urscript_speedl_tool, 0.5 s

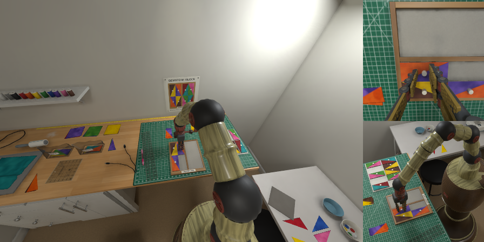R -7 824 572, 0 100 -1, 17 -1 -98, 28. Base. Camera 863, 0 69 73, 100 0 0

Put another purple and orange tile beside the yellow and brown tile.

speedl(in_tool([0.003, 0.001, -0.031, 0.00, 0.00, 0.00]), a=5)
rq_move(201)
set_base([0.000, 0.000, 0.000])
